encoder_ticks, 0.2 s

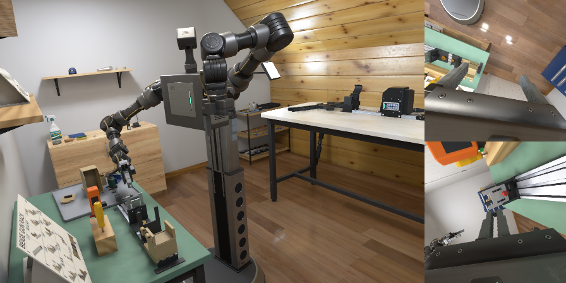R joints 56 38 -104 106 8 -2 -31, 472 -14 1006, 29 91 -31, -18 -27 -95, 10. L joints -4 123 9 120 -75 30 128, 353 513 1282, 0 0 -100, 0 100 0, 110. Torso joints 899. Base. Camera 990 1221 1527, -62 -74 -27, -74 66 -9
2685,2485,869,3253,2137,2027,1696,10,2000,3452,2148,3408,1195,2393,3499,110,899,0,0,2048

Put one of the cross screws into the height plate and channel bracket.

2631,2392,894,3163,2203,2071,1763,0,2001,3452,2148,3408,1195,2393,3499,110,899,0,0,2048
